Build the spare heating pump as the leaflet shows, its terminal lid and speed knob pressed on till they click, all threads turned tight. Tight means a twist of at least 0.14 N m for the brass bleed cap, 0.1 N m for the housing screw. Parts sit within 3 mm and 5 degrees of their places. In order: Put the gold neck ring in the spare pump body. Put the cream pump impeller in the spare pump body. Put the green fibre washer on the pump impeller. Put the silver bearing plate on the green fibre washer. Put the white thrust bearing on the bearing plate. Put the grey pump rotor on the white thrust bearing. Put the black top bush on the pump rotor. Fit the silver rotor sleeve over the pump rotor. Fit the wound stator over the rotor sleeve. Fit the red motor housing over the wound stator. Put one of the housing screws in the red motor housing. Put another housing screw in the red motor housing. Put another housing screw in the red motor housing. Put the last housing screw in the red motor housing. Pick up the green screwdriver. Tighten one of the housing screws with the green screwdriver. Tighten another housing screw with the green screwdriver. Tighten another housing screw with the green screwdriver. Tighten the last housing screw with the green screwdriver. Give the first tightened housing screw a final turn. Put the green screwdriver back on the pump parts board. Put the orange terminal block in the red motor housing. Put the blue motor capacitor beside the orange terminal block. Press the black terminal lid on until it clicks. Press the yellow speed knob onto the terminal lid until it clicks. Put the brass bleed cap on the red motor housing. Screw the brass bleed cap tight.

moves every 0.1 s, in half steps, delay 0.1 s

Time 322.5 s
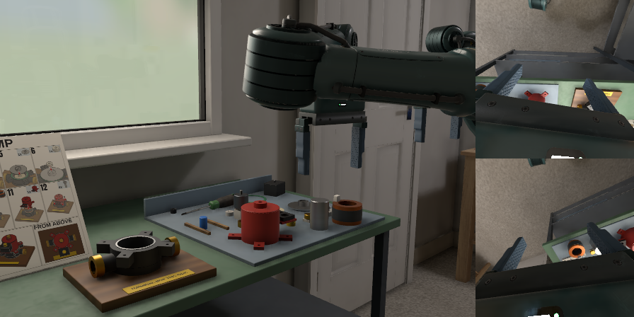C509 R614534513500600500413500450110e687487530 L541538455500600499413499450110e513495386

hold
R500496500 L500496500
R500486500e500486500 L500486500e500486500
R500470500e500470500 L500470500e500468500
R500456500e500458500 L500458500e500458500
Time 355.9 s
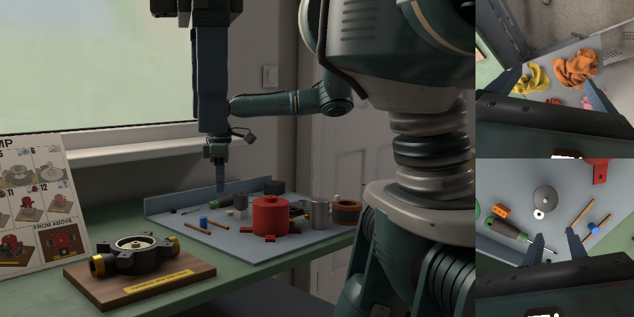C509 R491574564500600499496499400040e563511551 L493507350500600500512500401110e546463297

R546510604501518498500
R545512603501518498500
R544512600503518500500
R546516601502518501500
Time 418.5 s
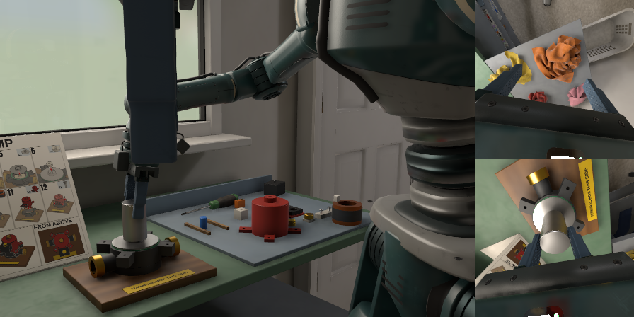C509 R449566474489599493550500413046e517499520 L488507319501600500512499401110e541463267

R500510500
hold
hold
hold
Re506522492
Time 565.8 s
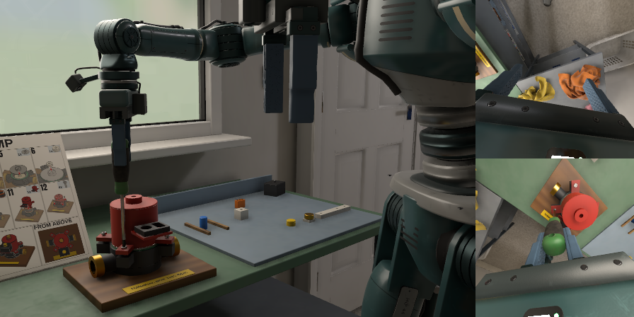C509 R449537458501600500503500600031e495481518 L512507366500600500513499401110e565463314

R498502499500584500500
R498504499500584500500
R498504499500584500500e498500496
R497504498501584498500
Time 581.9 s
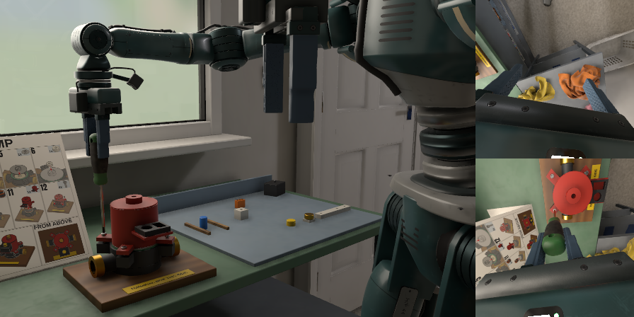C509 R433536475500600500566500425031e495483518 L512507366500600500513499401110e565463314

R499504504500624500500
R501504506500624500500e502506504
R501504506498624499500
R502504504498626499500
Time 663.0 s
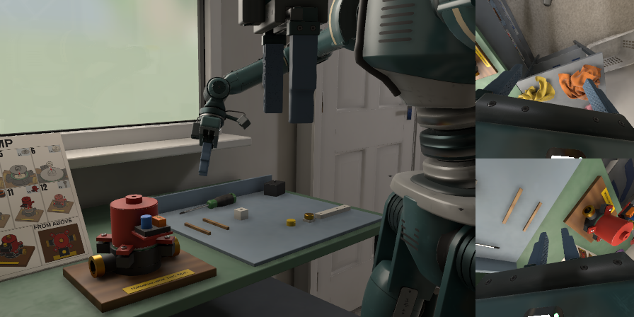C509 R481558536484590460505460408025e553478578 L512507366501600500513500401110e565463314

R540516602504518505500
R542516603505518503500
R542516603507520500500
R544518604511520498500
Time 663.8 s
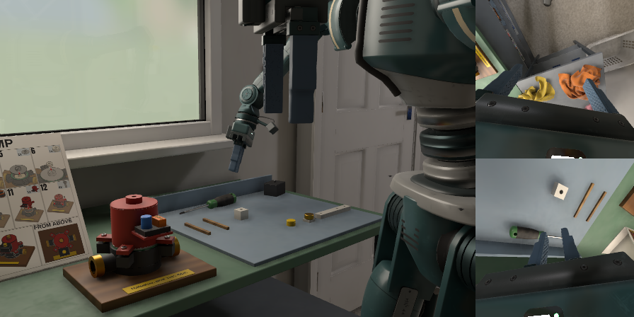C509 R499565580475594477480471406025e561457579 L512507366500600500513499401110e565463314

R551522600515518486500
R554522600513518485500
R555522598512518484500
R558524598511518481500
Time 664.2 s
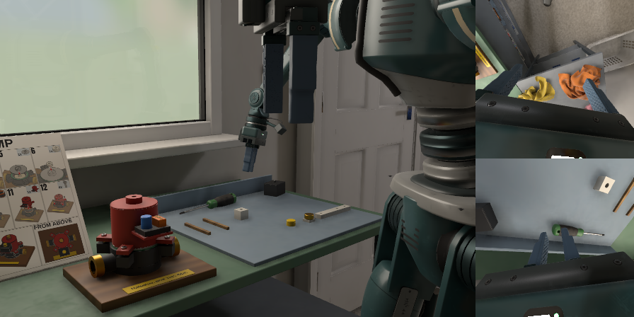C509 R510569601482598489465483408025e561458579 L512507366500600500513500401110e565463314

R561524594510518483500
R563524591510518483500
R565524585507516483500
R562526568505514486500
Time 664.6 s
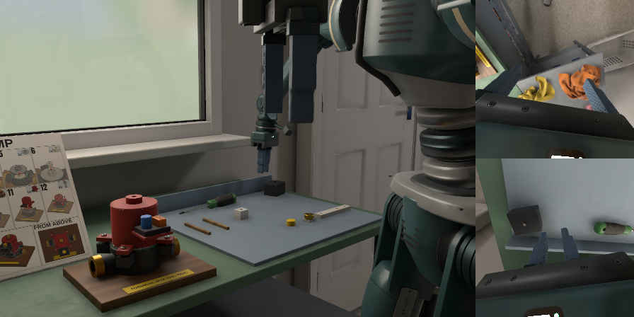C509 R523575621494600497452495413025e559466580 L512507366500600500513500401110e565463314

R554524545504512491500
R537516524503508495500
R519506508
hold
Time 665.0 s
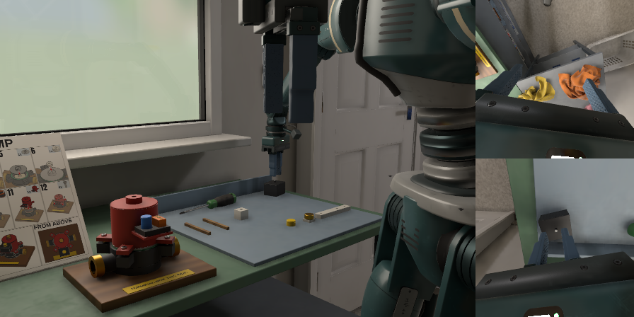C509 R533579630500600499445499416025e558474579 L512507366500600500513499401110e565463314

hold
hold
R500500500500500500540
R500500500500500500540
R500500500500500500540
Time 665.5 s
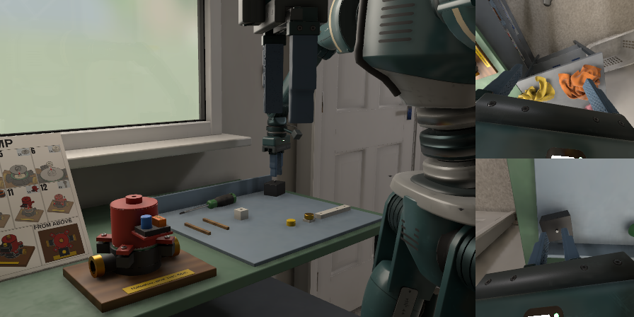C509 R533579630500600499445500416027e558474579 L512507366501600500513499401110e565463314

R500500500500500500538
hold
hold
hold
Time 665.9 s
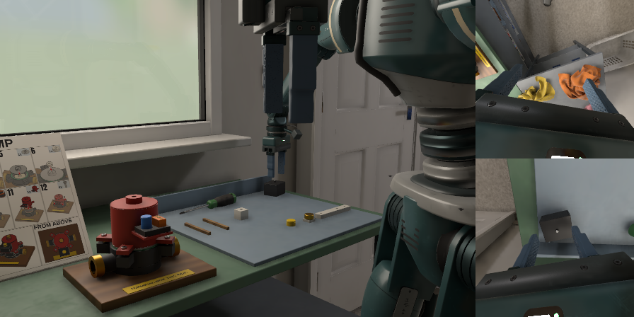C509 R533579630500600499445500416063e558474579 L512507366501600500513499401110e565463314

hold
R497510498
R492526497
R492540497
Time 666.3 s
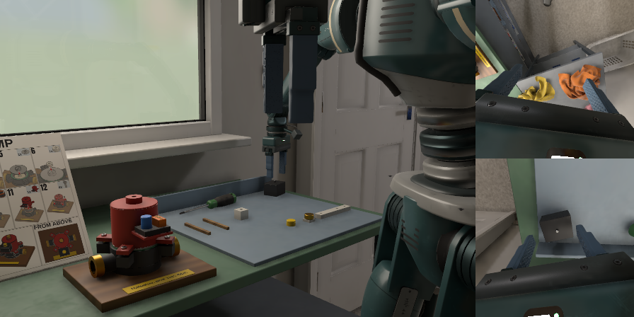C509 R533579630500600500445500416074e558474579 L512507366500600500513499401110e564463314

R496544499
R498542499
R500534500
R500522500
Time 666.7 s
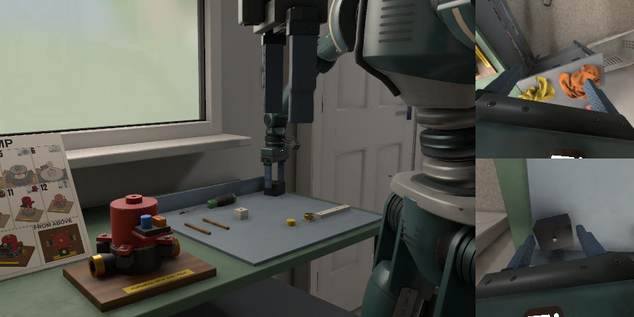C509 R532588629500600499445499416074e557484578 L512507366500600500513499401110e565463314

hold
hold
hold
hold
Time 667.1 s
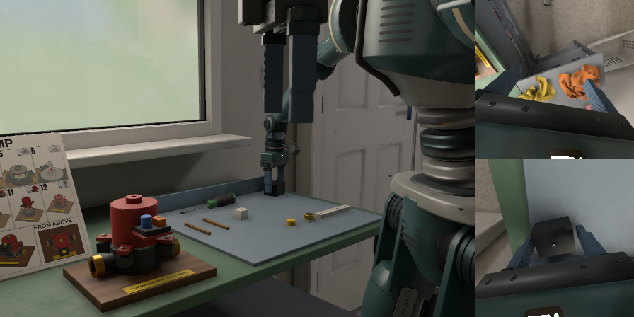C509 R532591629500600499445499416074e556487577 L512507366500600500513499401110e565463314

R502500501500502500477
hold
hold
hold
hold
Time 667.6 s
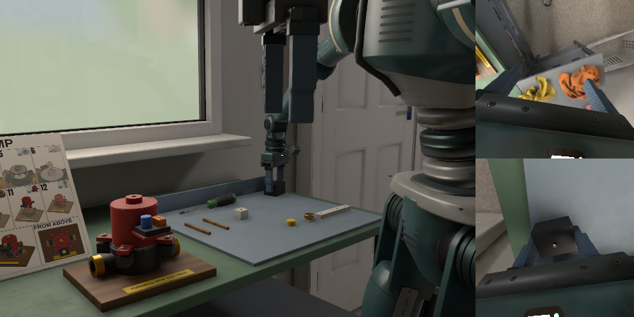C509 R532591629500600499445499417060e556487577 L512507366500600500513499401110e565463314

hold
R500498500
R500492500
R498482489
R497474466
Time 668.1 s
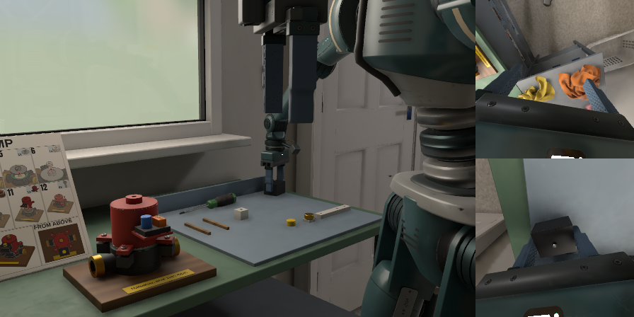C509 R532590629500600499445500417060e557487577 L512507366501600499513499401110e565463314

R494470437500502500500
R482466414500504500500
R472466402500506500500
R466466395498506499500
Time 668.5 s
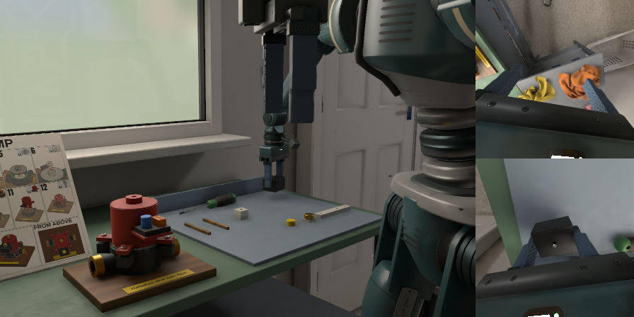C509 R530583615500600501443501418060e559470580 L512507366501600499513499401110e564463314

R465468394498506499500
R462470395497506500500
R462472397497506500500
R462472397498506499500
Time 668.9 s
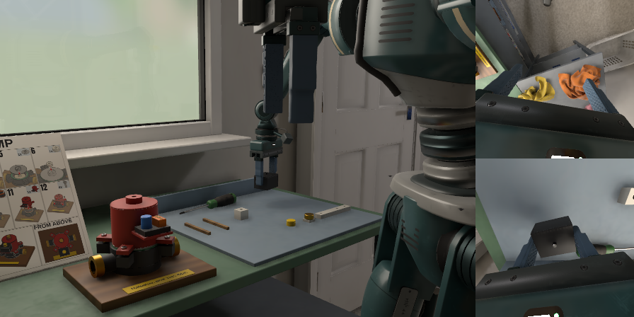C509 R522576593500600500440500420060e559458579 L512507366501600499513499401110e564463314

R462474397
R461474399500506500500
R460474398e499512502
R461474399500506500500e504526505
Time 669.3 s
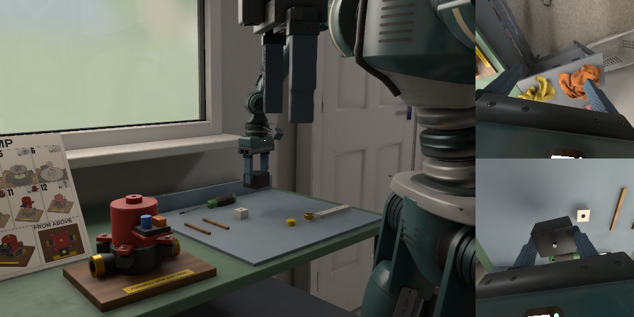C509 R514570572501600500437501422060e557454578 L512507366501600499513499401110e564463314

R460474398499506502500
R458476399497506500500
R457476398498506499500
R457476398500506500500
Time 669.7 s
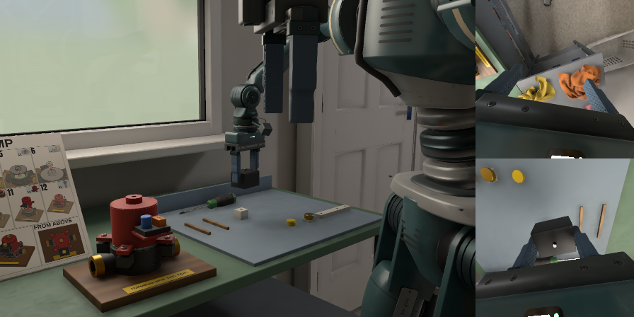C509 R505565550501600500434500425060e557462579 L512507366500600499513499401110e564463314

R457478398500506500500
R458478399500506500500
R458478399500506500500
R458480399500506500500
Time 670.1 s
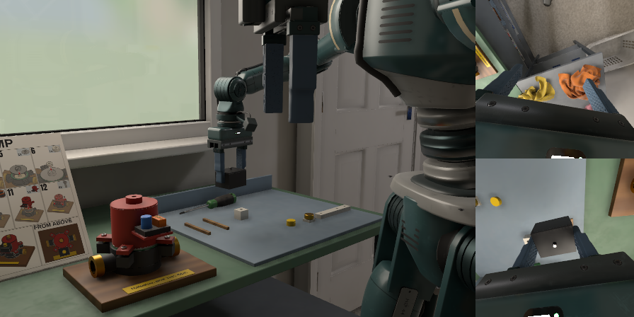C509 R496560528501600500431500428060e553485577 L512507366500600499513499401110e564463314

R457482398500504500500
R456482400500504500500
R456482400500506500500
R454482399500506500500e423544418
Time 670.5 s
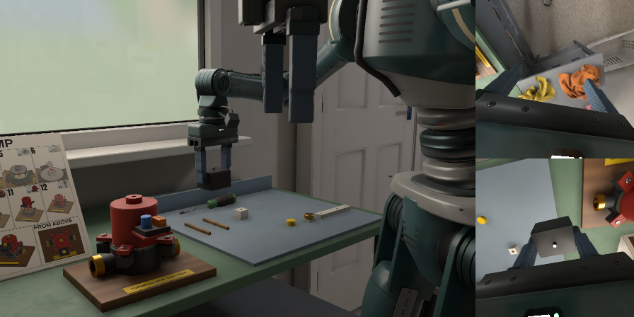C509 R486556507501600500428501431060e539506564 L512507366500600499513499401110e564463314

R454484399500504500500e423528416
R454486399498504499500e423508421
R451490399497506500500e427502419
R449492400499506502500e434498414
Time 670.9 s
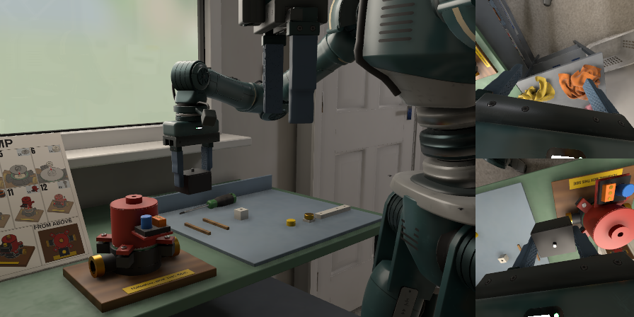C509 R477553485502600500425501433060e522512546 L512507366501600499513499401110e564463314

R451496404500504500500e437486416
R450502408500504500500e446482417
R453512425499504502500
R463524449499504502500
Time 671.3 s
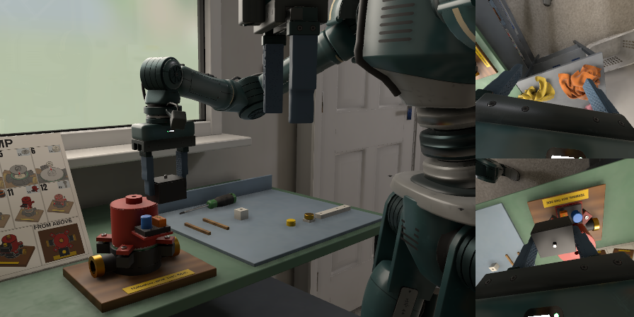C509 R466552465502600500423502436060e509510528 L512507366500600499513499401110e564463314

R474524474
R488514489
hold
hold
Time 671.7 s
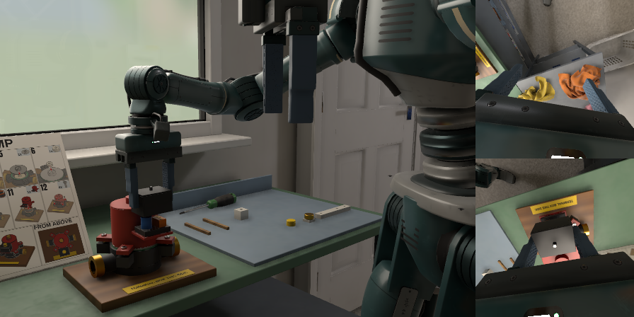C509 R461556460501600500422501437060e506510520 L512507366500600499513499401110e564463314

hold
R502502501498500499500
R500508500497502498500
R500512500
R500512500
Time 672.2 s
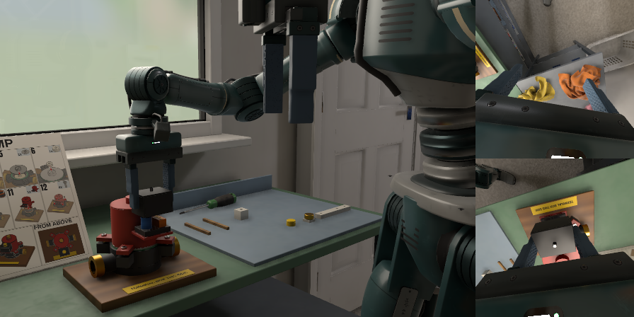C509 R461557460502600499422501438060e506511520 L512507366501600500513499401110e565463314

R500510500
R500510500
R500512500
R500512500
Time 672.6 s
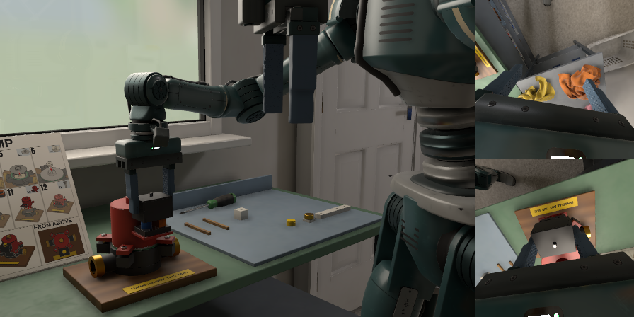C509 R461559460502600499422501438060e507512520 L512507366501600500513499401110e565463314

R501512498
R501512498
R500512500
R500510500
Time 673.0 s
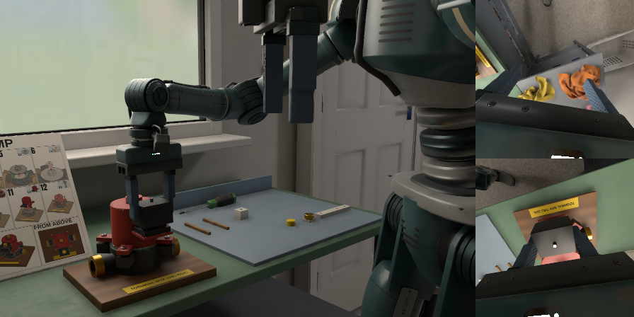C509 R462562460502600499422501438060e507512519 L512507366501600500513499401110e565463314

R500510500
R500512500
R500516500
R500500500
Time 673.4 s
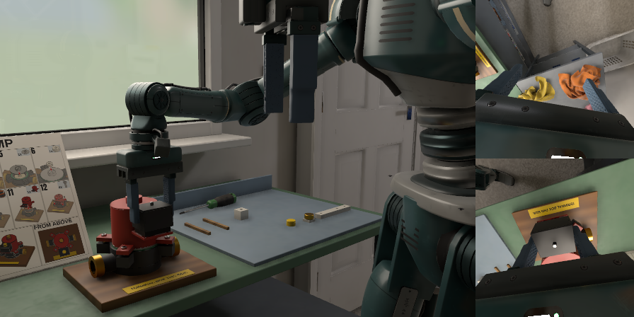C509 R462563460501600499422500438060e508513519 L512507366500600500513499401110e565463314

hold
hold
hold
hold
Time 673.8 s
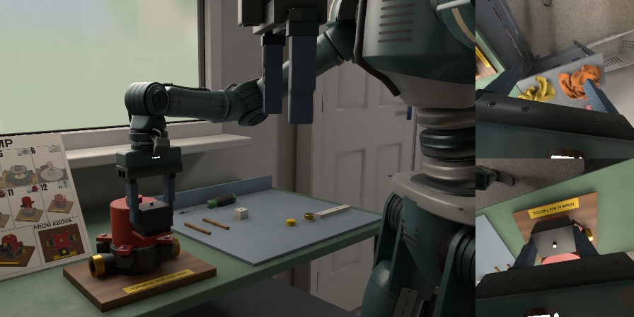C509 R461563460502600498422501438060e508513519 L512507366501600500513499401110e564463314

hold
R499500502
R499498502503500502500
R499498502505500503500
R501496498505500503500
R501498498503500502500
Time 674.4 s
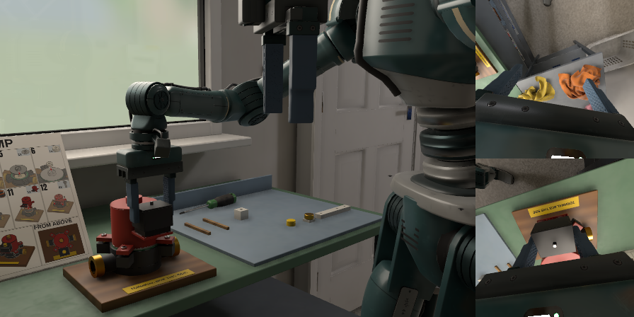C509 R461563460501600500422501438060e508513519 L512507366500600500513499401110e565463314

R500504500
R500508500
R500510500
R500510500
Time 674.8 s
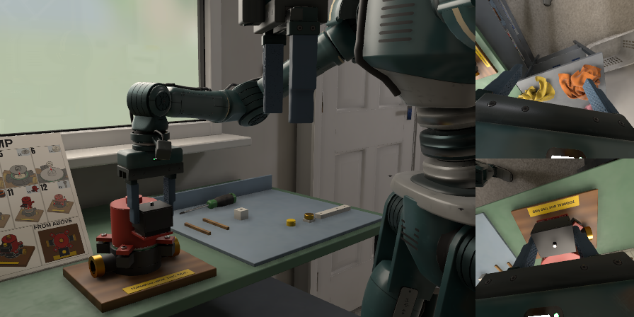C509 R461563460500600502422501438060e508513519 L512507366500600500513499401110e565463314

R500512500
R500508500
R500504500
hold
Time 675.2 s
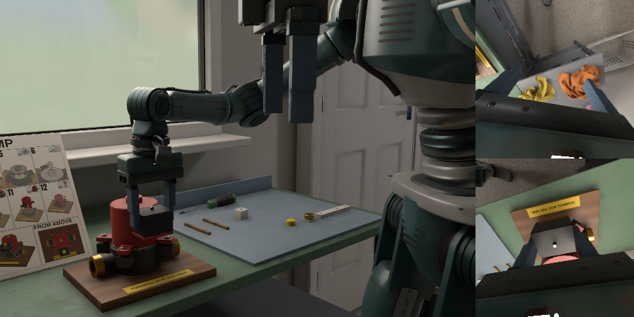C509 R461565460500600502422501438060e508514518 L512507366500600500513499401110e564463314

hold
R500504500
R500510500
R500514500
R500518500
R500522500
R500528500
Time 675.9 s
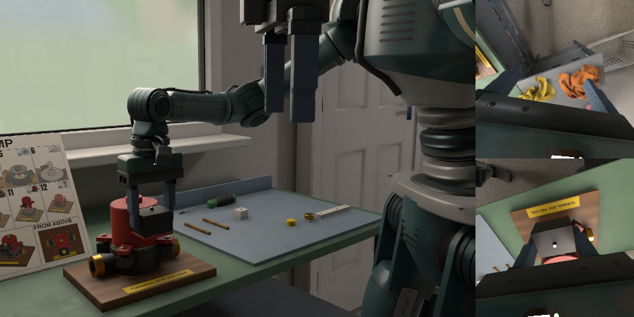C509 R461566460499600501422501438060e508514518 L512507366500600499513499401110e565463314

R501530498
R498502499
hold
hold
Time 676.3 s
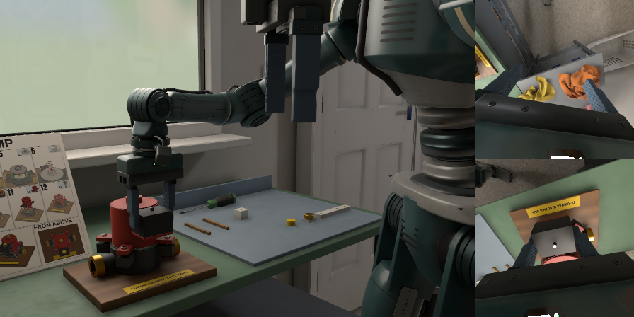C509 R461566460500600501422501438060e508514518 L512507366500600499513499401110e565463314

hold
hold
hold
R501500498
R501498498
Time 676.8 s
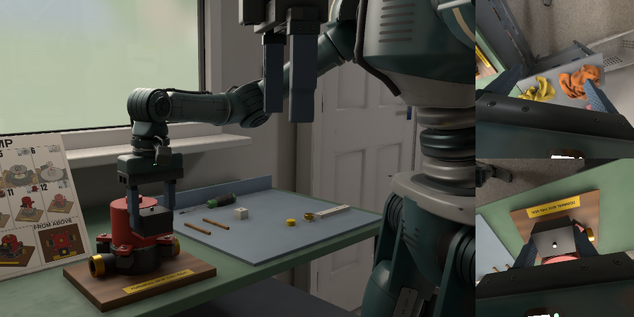C509 R461566460500600501422500438060e508514519 L512507366500600499513499401110e565463314

R501496498
hold
hold
R500500500500500500500
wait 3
R500500500500500500510
R500500500500500500508
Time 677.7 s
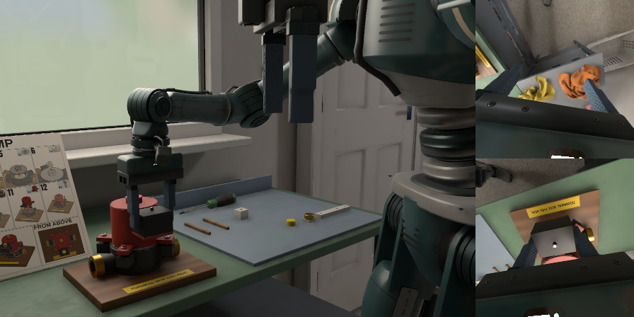C509 R461566460500600501422500438060e508514519 L512507366500600499513499401110e565463314

hold
hold
R500486500
R501452498502500501500
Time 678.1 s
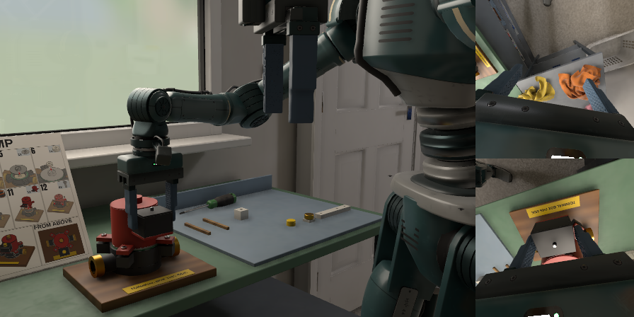C509 R461566460500600501422501438068e508514519 L512507366501600500513499401110e565463314

R510432510502498501500
R532444535500492500500
R553472560501488498500
R568494577501486498500
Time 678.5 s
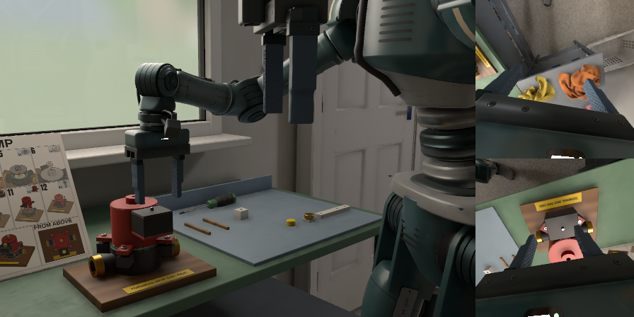C509 R466554465499600502424500435068e508512523 L512507366501600500513500401110e565463314

R573508584498486499500
R573516584498486499500
R574520582501486498500e563486594
R573522581501486498500e564476590
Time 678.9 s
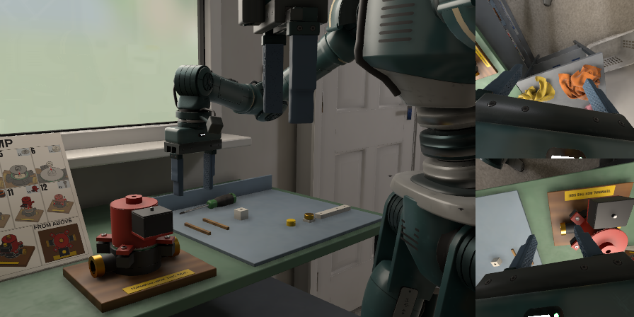C509 R481556482499600501431500428068e519512543 L512507366501600500513500401110e565463314

R571526583501486498500e572468588
R571526583500486497500
R571526583498486499500
R571528580500486500500
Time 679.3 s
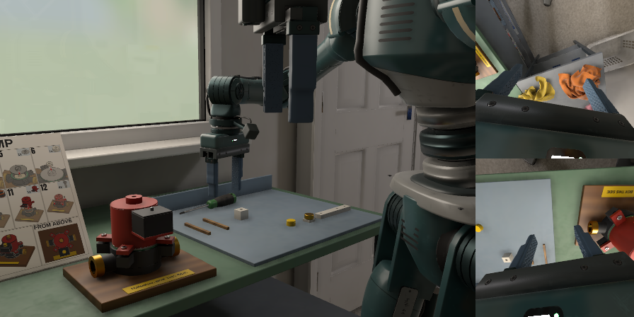C509 R496561500499600501439500421068e534506561 L512507366501600500513500401110e565463314

R571530580501486498500
R569532579501486498500
R568532580498486499500
R570534581498486499500
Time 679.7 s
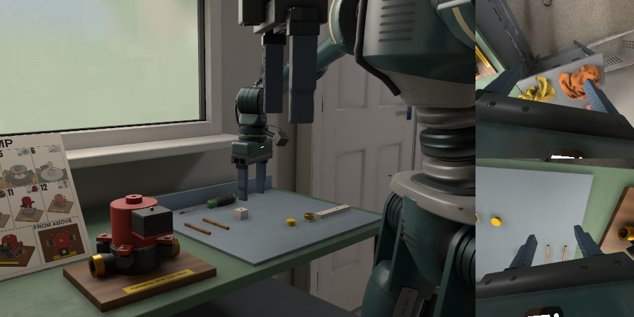C509 R511568517499600501448500415068e549490574 L512507366501600500513500401110e565463314

R569536579500486500500
R568540577500486500500
R564542575500486500500
R562544571501486498500
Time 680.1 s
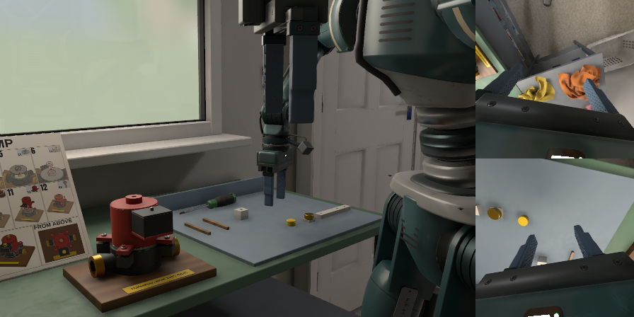C509 R526576534499600500457500410068e557471579 L512507366501600500513499401110e565463314

R556546562500488497500
R541546546498490499500
R525538530500492500500
R511520513
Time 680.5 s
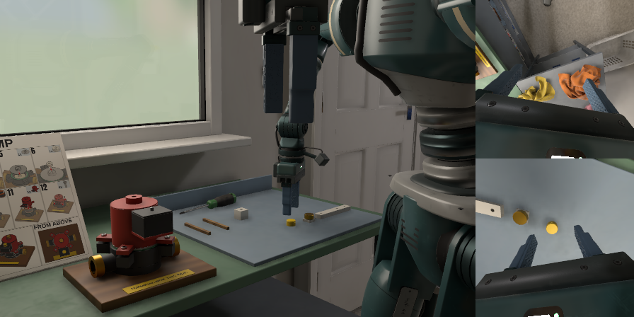C509 R536585545500600500465500406068e558466579 L512507366500600500513499401110e565463314

R503506502
hold
hold
R496516499500500500471
R494532498
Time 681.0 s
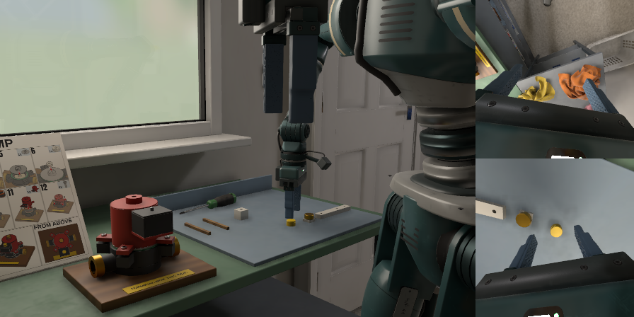C509 R537587546500600500466500406068e558467579 L512507366500600500513499401110e565463314

R496534499
R497526500
R500514500
R501506498
